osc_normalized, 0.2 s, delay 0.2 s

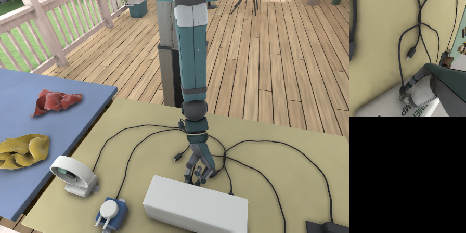R 658 213 54, 76 -33 -56, 1 87 -50, 1, tips 15 36 124, 16 59 125, 7 45 63. Camera 936 268 646, -66 -22 -72, -27 96 -5

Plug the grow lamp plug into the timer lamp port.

[0.036, -0.006, 0.005, -0.003, 0.003, -0.015, 1.00, 0.000, 0.000, 0.000, 0.000, 0.000, 0.000, 0.000, 0.000, 0.000]
